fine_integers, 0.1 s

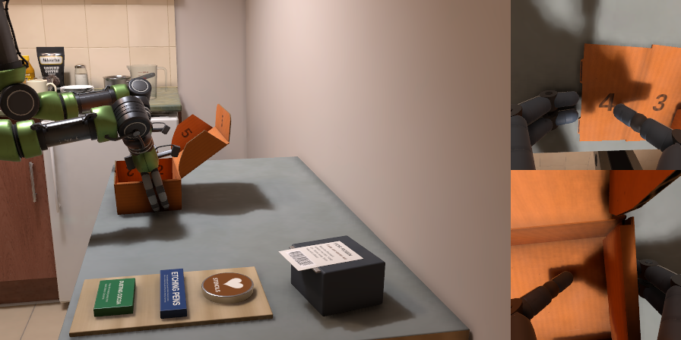R 496 -79 13, 25 -4 -97, 6 -100 5, 57, tips 0 -37 136, 12 37 137, -12 37 137. L 445 262 10, 1 -14 -99, 7 -99 14, 39, tips 0 29 129, 12 -28 130, -12 -28 130. Base. Camera 523 -1341 444, 15 95 -27, 99 -16 0
49566,-7866,1349,30694,1045,3916,5655,0,-3665,13623,1152,3696,13717,-1152,3705,13700,44530,26161,980,29960,1103,80,3937,0,2895,12918,1151,-2752,13043,-1152,-2752,13045,0,0,0

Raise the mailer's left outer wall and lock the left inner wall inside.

49573,-8038,258,30386,1013,3807,6394,0,-4465,13923,1152,3686,13726,-1151,3695,13709,44706,25706,236,29967,1110,66,3946,0,2878,12889,1151,-2793,13006,-1152,-2762,13028,0,5,1
